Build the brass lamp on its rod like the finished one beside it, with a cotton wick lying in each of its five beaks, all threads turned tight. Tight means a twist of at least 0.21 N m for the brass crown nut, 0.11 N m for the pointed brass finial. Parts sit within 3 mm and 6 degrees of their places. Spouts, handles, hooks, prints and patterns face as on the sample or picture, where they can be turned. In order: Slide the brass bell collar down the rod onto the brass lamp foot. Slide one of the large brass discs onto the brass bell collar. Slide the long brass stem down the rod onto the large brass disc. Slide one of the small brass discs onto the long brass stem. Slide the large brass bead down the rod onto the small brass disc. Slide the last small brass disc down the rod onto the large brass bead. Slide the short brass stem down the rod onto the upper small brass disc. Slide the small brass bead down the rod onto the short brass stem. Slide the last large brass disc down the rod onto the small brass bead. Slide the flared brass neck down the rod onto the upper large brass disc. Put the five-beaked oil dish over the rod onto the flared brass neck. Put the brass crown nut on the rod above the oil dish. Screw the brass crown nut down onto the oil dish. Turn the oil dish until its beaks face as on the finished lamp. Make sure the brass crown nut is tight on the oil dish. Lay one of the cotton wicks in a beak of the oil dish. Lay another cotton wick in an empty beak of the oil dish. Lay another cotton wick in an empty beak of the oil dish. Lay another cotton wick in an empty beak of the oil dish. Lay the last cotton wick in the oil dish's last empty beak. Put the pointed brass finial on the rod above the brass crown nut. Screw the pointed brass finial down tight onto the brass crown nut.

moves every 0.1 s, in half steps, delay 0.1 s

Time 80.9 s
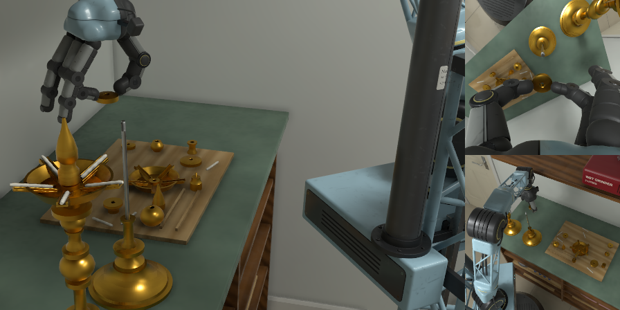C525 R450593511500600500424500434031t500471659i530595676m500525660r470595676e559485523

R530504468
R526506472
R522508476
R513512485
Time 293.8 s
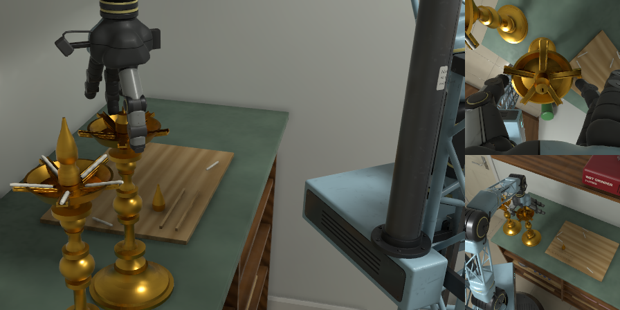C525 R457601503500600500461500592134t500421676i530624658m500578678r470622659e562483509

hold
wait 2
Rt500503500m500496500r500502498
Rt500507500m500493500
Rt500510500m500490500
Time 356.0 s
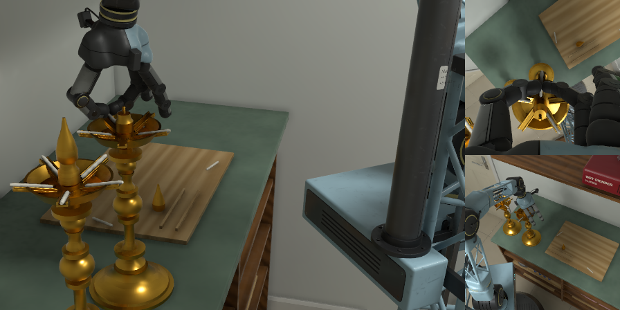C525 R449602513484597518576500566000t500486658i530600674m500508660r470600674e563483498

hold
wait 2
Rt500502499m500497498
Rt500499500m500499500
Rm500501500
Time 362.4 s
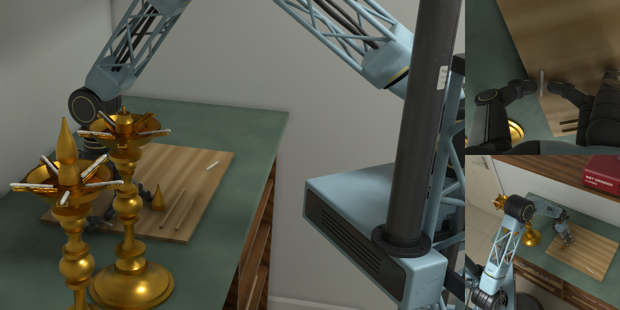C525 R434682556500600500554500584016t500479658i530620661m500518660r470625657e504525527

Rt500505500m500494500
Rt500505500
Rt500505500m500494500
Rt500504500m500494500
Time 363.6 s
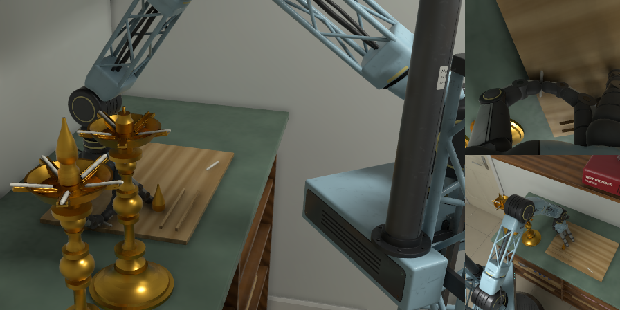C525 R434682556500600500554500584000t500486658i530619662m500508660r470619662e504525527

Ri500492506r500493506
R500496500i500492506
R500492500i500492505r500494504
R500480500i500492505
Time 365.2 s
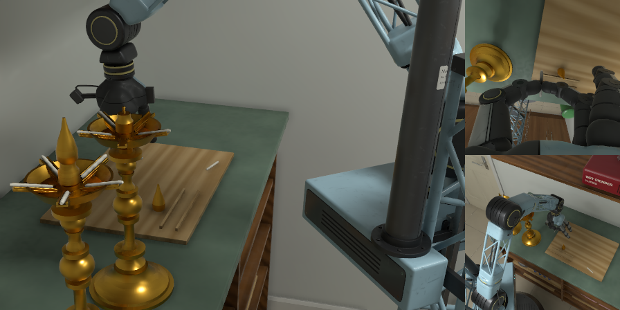C525 R453638553508600501500499600000t500486658i530601674m500508660r470605672e534497525

R541426479500464492500
R537424478502464493500
R533420476502464493500
R529420472502464493500
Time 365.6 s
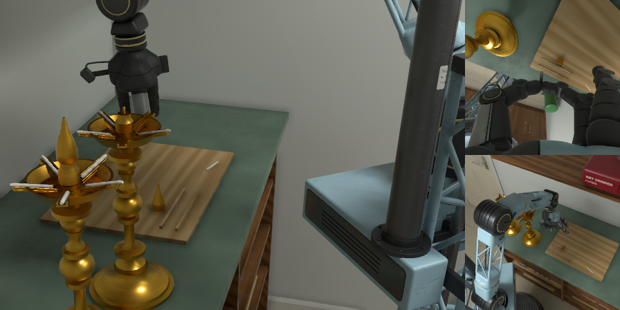C525 R460623549511599504476499597000t500486658i530601674m500508660r470605672e544491522

R524420471502464493500
R520424466502464493500
R515430461502464493500
R512442455503464494500
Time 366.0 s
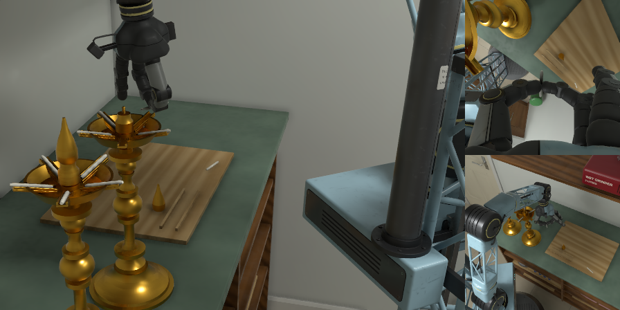C525 R466605541513599509448499586000t500486658i530601674m500508660r470605672e558485517

R508452448503464494500
R502464439503466494500
R497476433503466494500
R491488431503466494500
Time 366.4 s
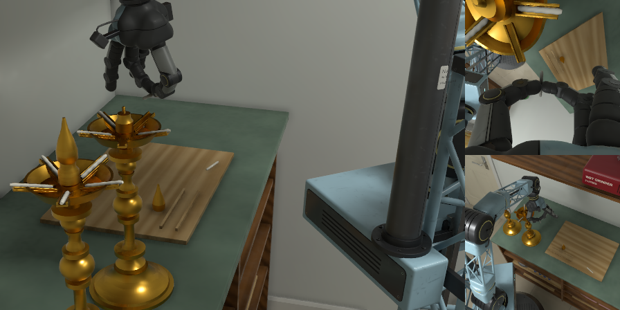C525 R466597529514598515428499569000t500486658i530601674m500508660r470605672e563483512

R490496432504470496500
R490500443503476497500
R492502455500482497500
R495502472500488497500
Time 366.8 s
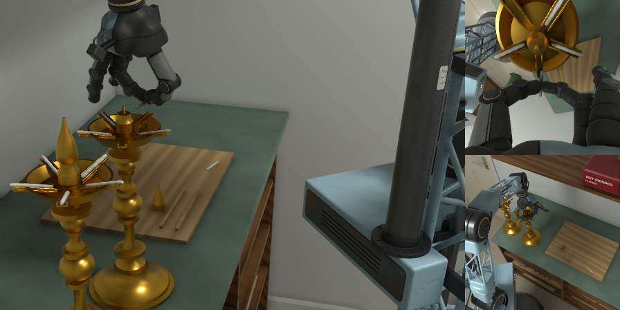C525 R464596517513597520416500554000t500486658i530601674m500508660r470605672e562483510

R497502483
R499502493500498500500
R500500497
hold
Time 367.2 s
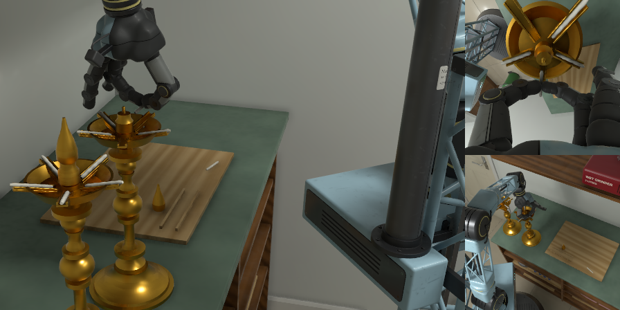C525 R464597514513597521415500552000t500486658i530601674m500508660r470605672e561483509

hold
R500500500500498500500
hold
hold
R499508501
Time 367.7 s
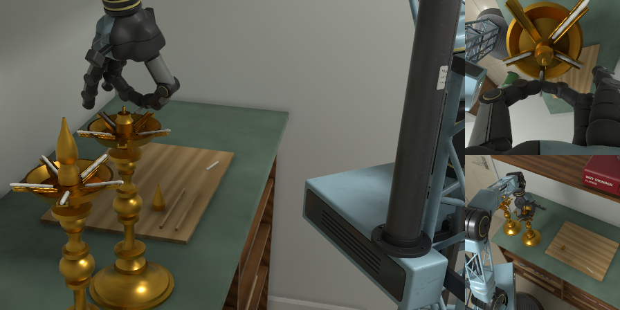C525 R464597514513597521414500551000t500486658i530601674m500508660r470605672e561483509

R497514500500498500500
R496516501
R497514500
R500512500
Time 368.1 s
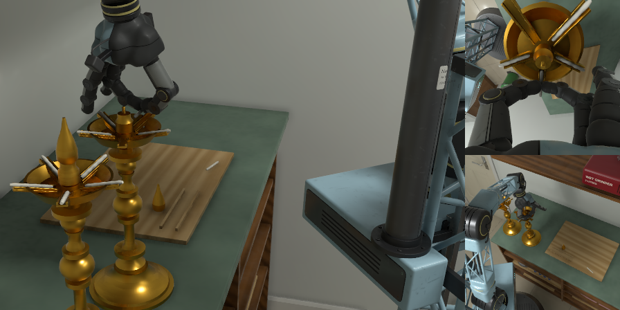C525 R463600514513597521414500550000t500486658i530601674m500508660r470605672e559484510

R500510500
R500508500
R500508500
hold
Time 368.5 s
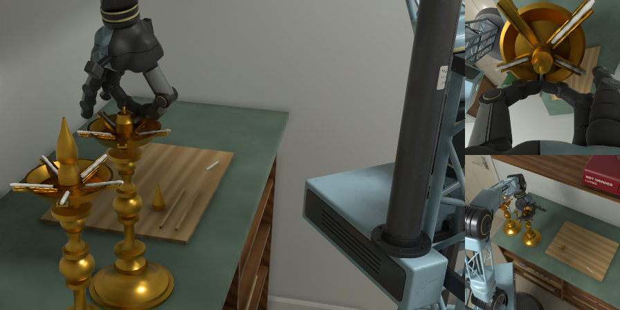C525 R463602514512597521414500550000t500486658i530601674m500508660r470605672e558484510

hold
hold
Rt500502499m500497498r500503498
Rt500501500m500499500r500501500
Rt500499500m500501500
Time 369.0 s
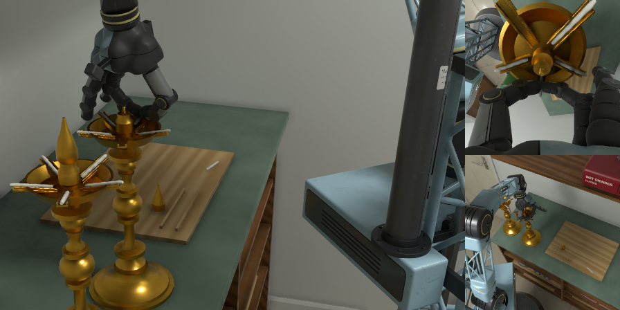C525 R463602514512597521414500550000t500486658i530601674m500508660r470605672e558484510

hold
Rt500498500i500503498m500503500r500503498
Rt500495500i500513492m500507500r500511493
Rt500492500i500516490m500510500r500512491
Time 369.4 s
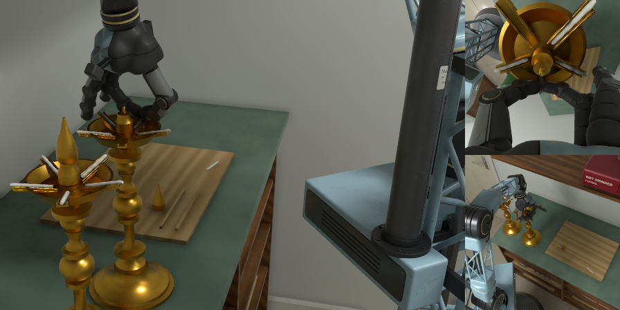C525 R463602514512597521414500550003t500484658i530604672m500511660r470608670e558484510

Rt500494500i500516489r500514489
Rt500497500i500512491r500510492
Ri500508493r500507494
hold
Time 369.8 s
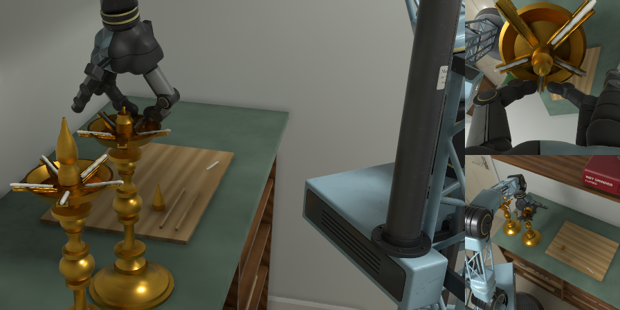C525 R463602514512597521414500550016t500479658i530621661m500518660r470622660e558484510

Ri500503497r500502498
Rt500501500
Rr500501499
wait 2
R501488501
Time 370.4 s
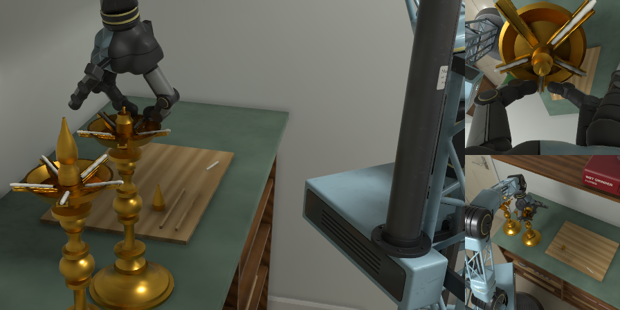C525 R463602514512597521414500550016t500479658i530625657m500519660r470624657e558484510

R501476504
R507466518
R512464538499500501500
R519474568497500503500
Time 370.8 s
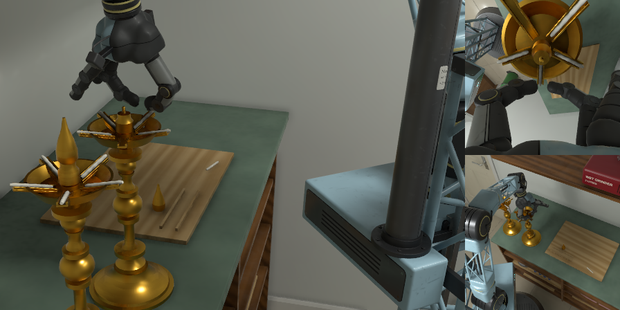C525 R464596518512597520414500550016t500479658i530625657m500519660r470624657e562483510

R526490589497500503500
R527516599494500503500
R528540598494500503500
R525558595497500503500
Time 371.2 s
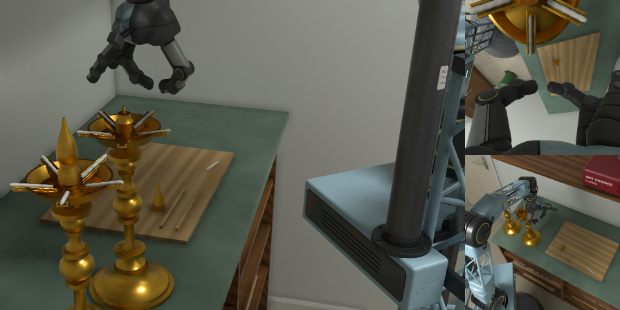C525 R469599538510598517414500550016t500479658i530625657m500519660r470625657e567482514

R524564591497500503500
R524568588496500504500
R524568588496500504500
R526568587497502503500
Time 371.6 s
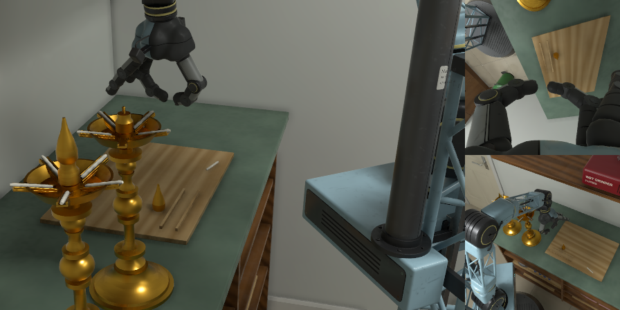C525 R474613557508599513414500550016t500479658i530625657m500519660r470625657e563483521

R526568587497502503500
R524568588496500504500
R526568589496500504500
R524568588496500504500
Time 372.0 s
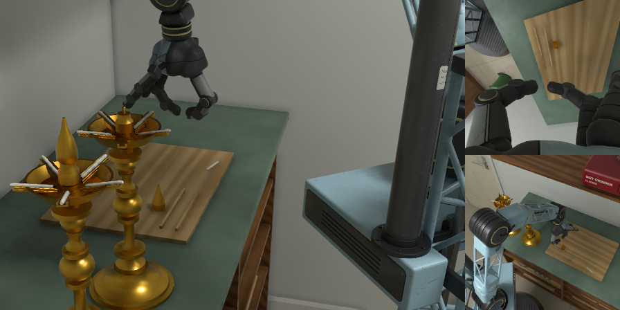C525 R479628576506599510414500551016t500479658i530625657m500519660r470625657e557487530

R524568588497500503500
R524568588497500503500
R526568587496500504500
R526568587496500504500
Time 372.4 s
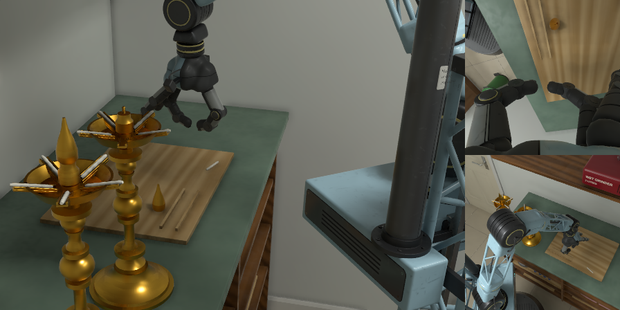C525 R484643594504600506414501551016t500479658i530625657m500519660r470625657e551493544

R526568589496500504500
R524568588
R524566588497502503500
R523562581497502503500
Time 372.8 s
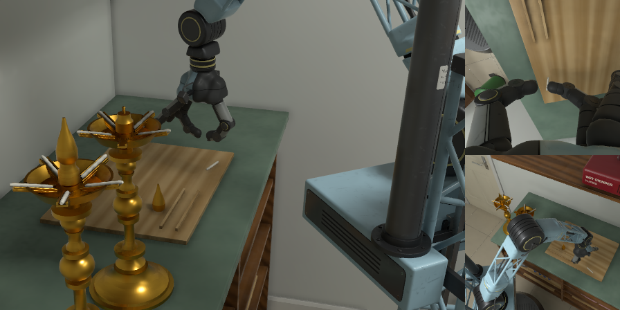C525 R489657613503600503414501551016t500479658i530625657m500519660r470625657e546503560

R522558574499500504500
R517548561499500504500
R513536545
R509524530499500501500
